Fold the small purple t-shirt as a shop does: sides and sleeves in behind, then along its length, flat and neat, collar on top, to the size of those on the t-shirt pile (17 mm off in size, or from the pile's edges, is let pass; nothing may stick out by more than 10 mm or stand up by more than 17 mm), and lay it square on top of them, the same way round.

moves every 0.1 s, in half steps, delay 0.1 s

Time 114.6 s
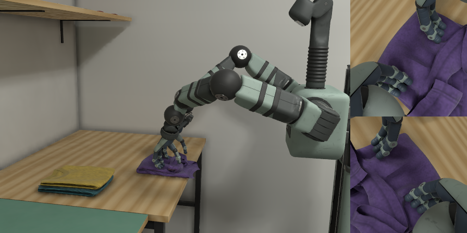C512 R504614609534593483406533493060t512503604i518576605m503576605r490576602e567516634 L499614581538593503584467457060t512497604i518424605m503424605r489424602e538532517

R525496494 L522496495
R525496494 L524496496
R524498496 L524498496
R524498496 L525498494
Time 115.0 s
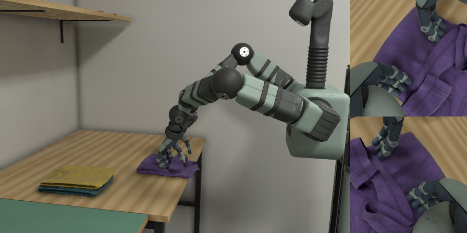C512 R509614609534593483406533493060t512503604i518576605m503576605r490576602e569514635 L503614580537593503584467457060t512497604i518424605m503424605r489424602e539530515

R524496496 L525496494
R524494496 L524494496
R524494496 L524494496e501502489
R522492495 L524494496
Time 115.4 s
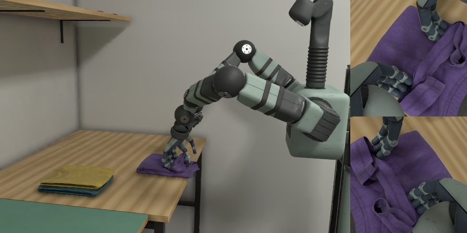C512 R513613608534593483406533493060t512503604i518576605m503576605r490576602e571511635 L508613579537593503584467457060t512497604i518424605m503424605r489424602e539529512

R522492495 L523494494
R525494494 L523492494
R527494495 L525494494
R524496496 L524496496
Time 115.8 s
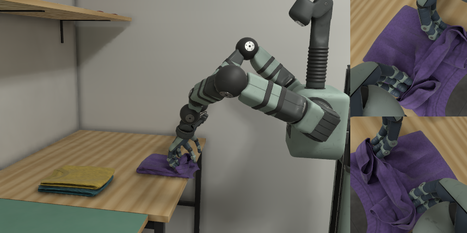C512 R518612607534593483406533493060t512503604i518576605m503576605r490576602e574508635 L512612578537593503584467457060t512497604i518424605m503424605r489424602e540528509

R514496498 L514498498
hold
hold
hold
